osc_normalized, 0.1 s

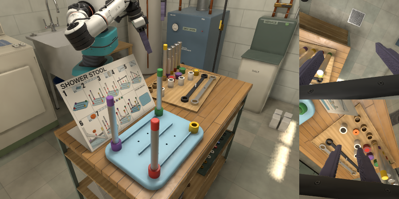R 396 -237 284, 31 13 -94, -38 93 0, 38. L 420 308 340, 0 0 -100, 0 100 0, 128. Base. Camera 552 -1199 618, -13 82 -55, 99 15 0

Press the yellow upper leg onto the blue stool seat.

[0.038, 0.141, 0.017, 0.000, 0.000, 0.000, 0.40, 0.000, 0.000, 0.000, 0.000, 0.000, 0.000, -1.00, 0.000, 0.000, 0.000]
